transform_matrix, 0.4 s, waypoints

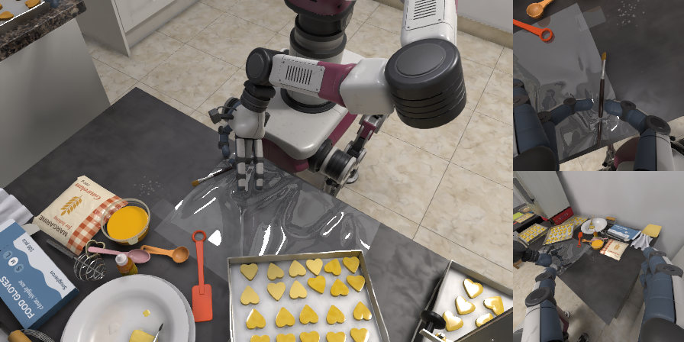R 508 -318 321, 64 62 -45, 65 -75 -12, 126, tips 0 -75 145, 23 74 147, 0 74 147, -23 74 147. L 525 52 41, 49 -12 -86, -44 -89 -13, 15, tips 0 17 128, 23 -103 129, 0 -15 131, -23 -102 129. Camera 936 420 755, -48 -34 -81, -58 82 0
right matrix: 0.415 0.645 0.641 0.508 0.210 -0.754 0.623 -0.318 0.885 -0.124 -0.448 0.321; gripper: 0.126; thumb: 0.000 -0.075 0.145; index: 0.023 0.074 0.147; middle: 0.000 0.074 0.147; ring: -0.023 0.074 0.147
left matrix: 0.750 -0.444 0.491 0.525 -0.445 -0.887 -0.124 0.052 0.490 -0.125 -0.862 0.041; gripper: 0.015; thumb: 0.000 0.017 0.128; index: 0.023 -0.103 0.129; middle: 0.000 -0.015 0.131; ring: -0.023 -0.102 0.129

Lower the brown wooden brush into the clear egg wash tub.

right matrix: 0.415 0.645 0.641 0.508 0.210 -0.754 0.623 -0.318 0.885 -0.124 -0.449 0.321
left matrix: 0.767 -0.441 0.466 0.520 -0.442 -0.890 -0.113 0.054 0.465 -0.119 -0.877 0.041; thumb: 0.000 0.018 0.129; index: 0.023 -0.103 0.130; middle: 0.000 -0.016 0.131
